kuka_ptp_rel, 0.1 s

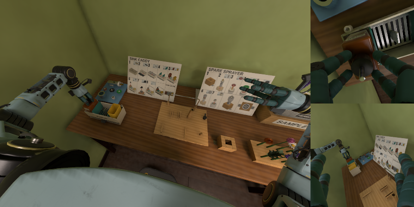R joints 16 28 22 102 -71 91 -118, 478 -248 421, 31 95 -7, 86 -31 -41, 112, tips 19 -66 131, 19 66 131, -19 66 131, -19 -66 131. L joints 18 70 -17 75 71 -86 61, 424 562 154, 0 0 -100, -35 -94 0, 32, tips 19 24 131, 19 -24 131, -19 -24 131, -19 24 131. Torso joints 865. Base. Camera 125 20 697, 58 15 -80, 25 -97 0

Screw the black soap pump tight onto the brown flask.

L: PTP_REL {A1 -0.79, A2 -0.41, A3 1.26, A4 0.34, A5 -0.74, A6 0.00, A7 11.76}
L: GRIP(32.4)
